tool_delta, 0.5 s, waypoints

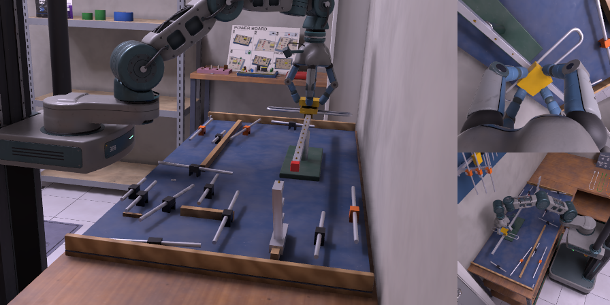R 243 276 1456, 0 100 0, 21 -1 98, 40, tips 0 -28 157, 35 0 157, 0 31 157, -34 0 157. Base. Camera 445, 1 29 96, 100 -3 0

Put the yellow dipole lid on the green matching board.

R500500508501499500485t500512495i481501493m500482493r518501493 B500500500
